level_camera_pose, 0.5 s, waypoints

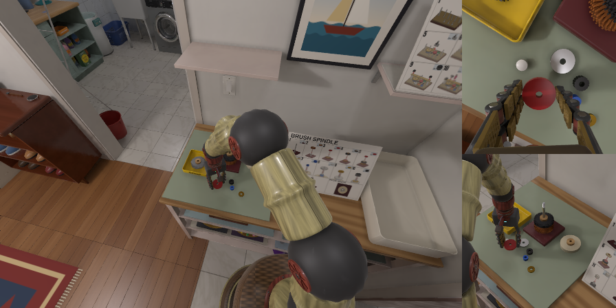R -68 871 478, 0 100 0, 93 0 36, 52. Camera 1769, 0 80 60, 100 0 0
R483718369500600500593500536052

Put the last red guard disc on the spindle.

R488691382501600500593499536042
